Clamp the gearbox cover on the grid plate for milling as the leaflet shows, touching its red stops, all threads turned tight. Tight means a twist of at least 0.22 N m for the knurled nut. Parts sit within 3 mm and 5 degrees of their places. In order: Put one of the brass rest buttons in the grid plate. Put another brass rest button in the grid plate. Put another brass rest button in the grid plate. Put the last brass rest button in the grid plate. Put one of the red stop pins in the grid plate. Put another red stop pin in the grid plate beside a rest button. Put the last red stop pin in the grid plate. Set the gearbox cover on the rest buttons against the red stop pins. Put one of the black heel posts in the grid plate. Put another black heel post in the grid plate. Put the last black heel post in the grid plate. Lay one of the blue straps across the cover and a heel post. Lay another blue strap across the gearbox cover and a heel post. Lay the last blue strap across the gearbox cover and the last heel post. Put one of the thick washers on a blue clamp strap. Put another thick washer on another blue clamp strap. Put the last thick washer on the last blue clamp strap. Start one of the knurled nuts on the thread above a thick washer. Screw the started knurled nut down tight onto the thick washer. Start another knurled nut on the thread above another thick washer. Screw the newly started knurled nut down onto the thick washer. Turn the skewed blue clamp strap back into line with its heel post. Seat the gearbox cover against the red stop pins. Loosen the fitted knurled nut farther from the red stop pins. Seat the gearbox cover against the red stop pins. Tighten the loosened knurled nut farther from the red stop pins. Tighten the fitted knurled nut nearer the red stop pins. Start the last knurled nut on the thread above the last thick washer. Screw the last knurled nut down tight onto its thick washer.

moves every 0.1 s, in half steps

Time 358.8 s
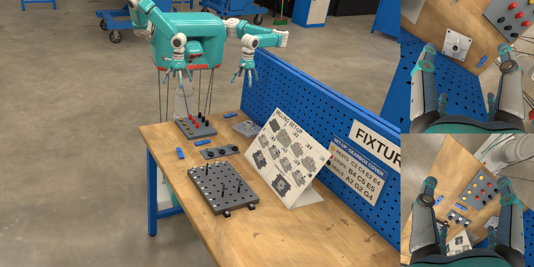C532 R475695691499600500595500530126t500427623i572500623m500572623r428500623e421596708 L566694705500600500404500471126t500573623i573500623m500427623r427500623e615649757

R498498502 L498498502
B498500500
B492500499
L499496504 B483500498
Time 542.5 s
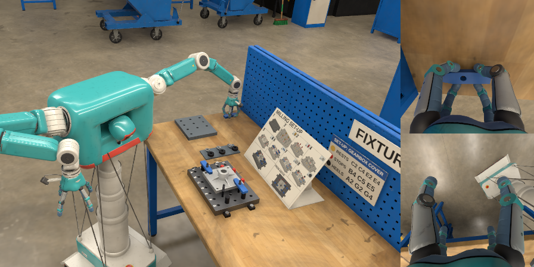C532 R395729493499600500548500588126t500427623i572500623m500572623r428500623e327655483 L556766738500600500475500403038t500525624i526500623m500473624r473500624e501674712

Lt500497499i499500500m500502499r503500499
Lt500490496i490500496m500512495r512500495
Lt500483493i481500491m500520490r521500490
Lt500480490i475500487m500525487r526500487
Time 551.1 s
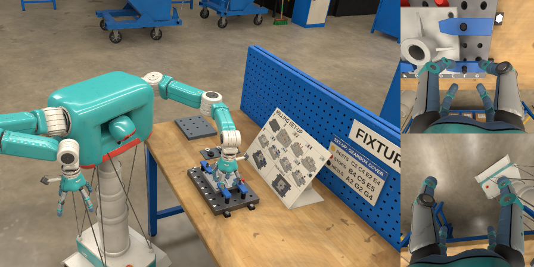C532 R395729493499600500548500588126t500427623i572500623m500572623r428500623e327655483 L534740544500600500594500465057t500535623i535500623m500465623r464500623e517686615

hold
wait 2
Lt500502501i503500501m500498501r497500501
Lt500511503i516500502m500489503r486500502
Lt500524503i538500499m500476503r462500499
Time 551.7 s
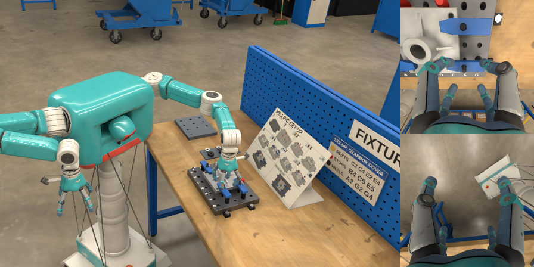C532 R395729493499600500548500588126t500427623i572500623m500572623r428500623e327655483 L534740544500600500594500465068t500541625i543500625m500460625r458500625e516686615

Lt500530500i550500490m500469500r450500490
Lt500525497i546500484m500472497r457500487
Lt500515497i528500486r471500485
Lt500510498i515500490r486500491
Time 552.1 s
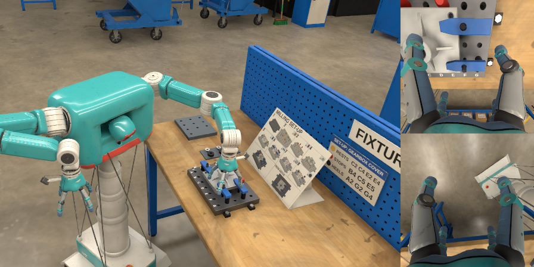C532 R395729493499600500548500588126t500427623i572500623m500572623r428500623e327655483 L534740544500600500594500465126t500570624i592500612m500430624r409500613e516686615

Lr492500494
Lt500502499
L498498502t500497500m500503500
L496498517t500488500m500511500
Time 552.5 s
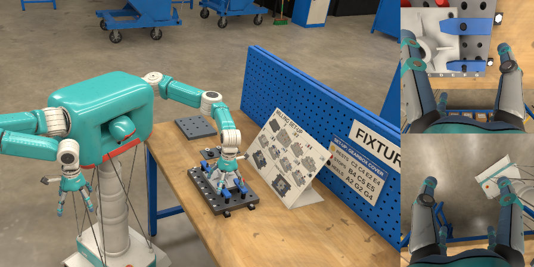C532 R395729493499600500548500588126t500427623i572500623m500572623r428500623e327655483 L534740545500600500594500465126t500572623i596500609m500430623r404500609e517686615

L493496541t500488500m500512500
L489496570t500489500m500511500
L485496596t500492500m500511500
L483498613t500494500m500512500
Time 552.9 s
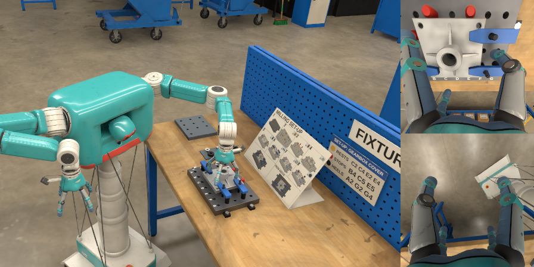C532 R395729493499600500548500588126t500427623i572500623m500572623r428500623e327655483 L531740561501600499594499465101t500558624i596500608m500444623r404500609e523686630

L481498621t500495500m500512500
L480496626t500495499m500511499
L480496626t500493500m500512496
L480498626t500492500m500512493
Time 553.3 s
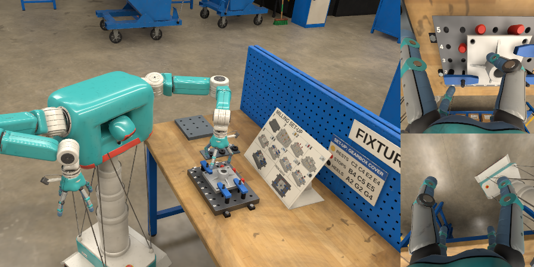C532 R395729493499600500548500588126t500427623i572500623m500572623r428500623e327655483 L527740588501600499594499465079t500551623i596500608m500458621r404500609e527684657

L480498626t500491500m500514489
L481502623t500492498m500512491
L481508623t500492496m500510494
L481518621t500491494m500503498
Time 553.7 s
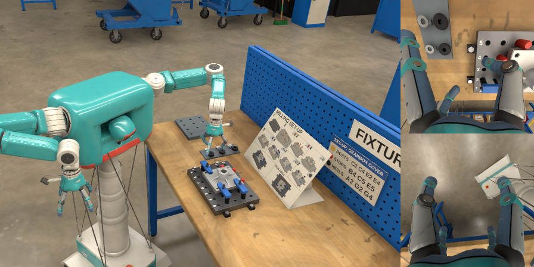C532 R395729493499600500548500588126t500427623i572500623m500572623r428500623e327655483 L523741615501600500594499465055t500541621i596500608m500472611r404500609e522680683

L480530619500502502500t500489491m500504500
L483542606t500488491m500502500
L486552591t500490494
L490552562t500496500m500505498
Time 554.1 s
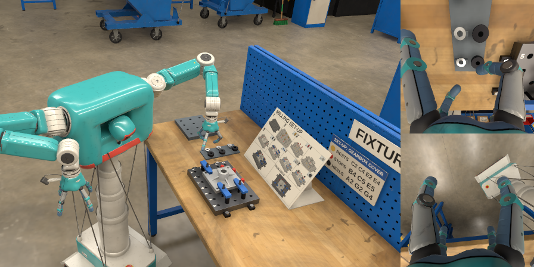C532 R395729493499600500548500588126t500427623i572500623m500572623r428500623e327655483 L519752636500600500594500465040t500527612i596500608m500474611r404500609e510673702

L495544532t500506503m500501500
L498526511t500502499
Lt500499497
Lt500496497m500499500
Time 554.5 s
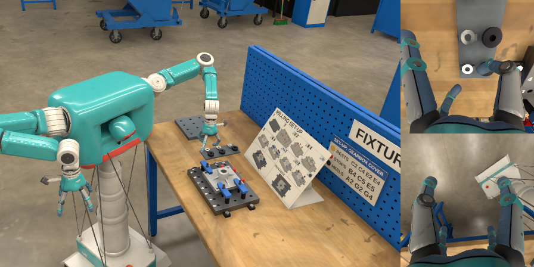C532 R395729493499600500548500588126t500427623i572500623m500572623r428500623e327655483 L519756638500600500593500464041t500530612i596500608m500476611r404500609e509674704

Lt500497499
Lt500497500
hold
hold
L500498500
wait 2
L498508498
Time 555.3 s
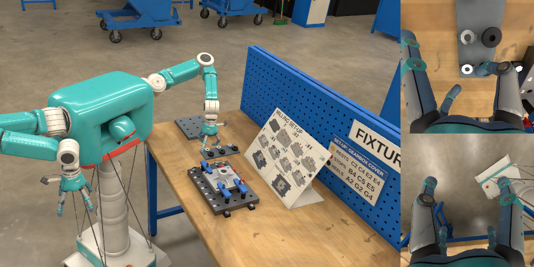C532 R395729493499600500548500588126t500427623i572500623m500572623r428500623e327655483 L519756638500600500593500464037t500525611i596500608m500475611r404500609e509674704

L498520498
L498528500
L498530500
L498528500
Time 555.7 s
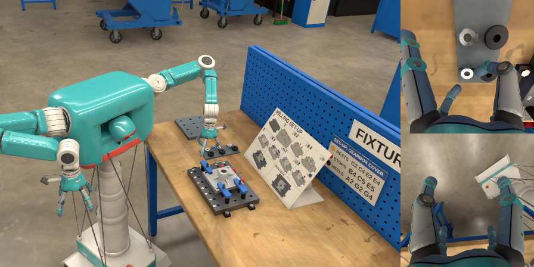C532 R395729493499600500548500588126t500427623i572500623m500572623r428500623e327655483 L519762638500600500593500464037t500525611i596500608m500475611r404500609e510678703

L500524500e508510490
L500518500
L500510500
hold
